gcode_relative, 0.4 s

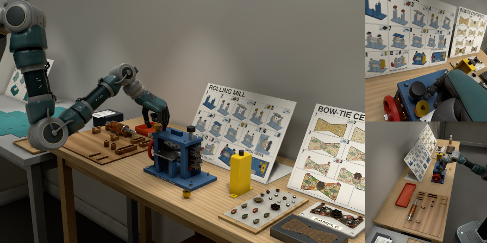R 282 -512 168, 21 1 -98, 5 -100 0, 23, tips 15 20 124, 15 73 125, 6 44 74, -10 40 66, -21 39 60. Base. Camera -1207 -813 648, 95 13 -29, 14 -99 0

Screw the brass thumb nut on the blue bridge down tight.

G91 G1 X0.0 Y0.0 Z0.0 A0.0 B0.0 C0.0 S13.4
M100 (thumb) 0.1 3.8 1.0
M100 (index) 0.1 -6.2 0.1
